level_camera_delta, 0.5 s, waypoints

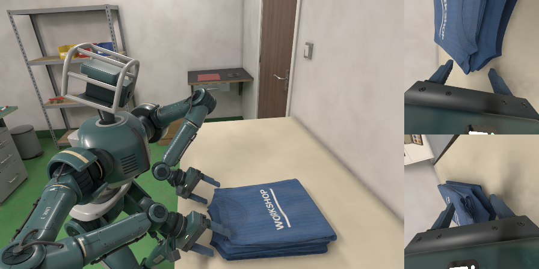R 13 612 515, 82 57 4, -57 82 -3, 82. L -2 613 743, 83 56 4, -56 83 -1, 82. Base. Camera 1467, -2 44 90, 100 6 0

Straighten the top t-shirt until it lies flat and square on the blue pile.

R516501501500500500501 L515500501500500500500 B500500500
